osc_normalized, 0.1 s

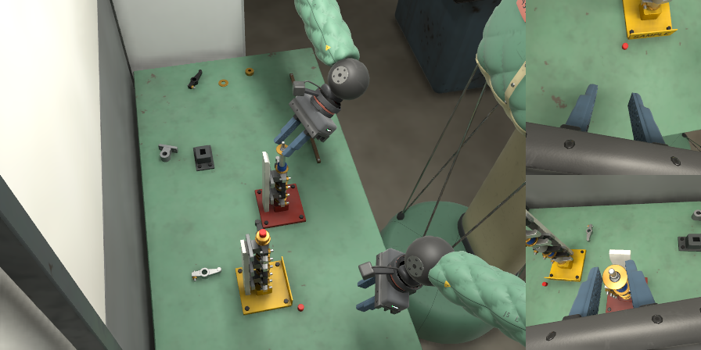R 657 -3 1025, 70 18 -70, 25 -97 0, 31. L 565 349 940, 39 -15 -91, -35 -94 0, 40. Base. Camera 856 728 1981, -12 -56 -82, -98 20 0

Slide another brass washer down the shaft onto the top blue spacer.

[-0.003, 0.002, -0.053, 0.000, 0.000, 0.000, 0.57, 0.000, 0.000, 0.000, 0.000, 0.000, 0.000, 0.27, 0.000, 0.000, 0.000]
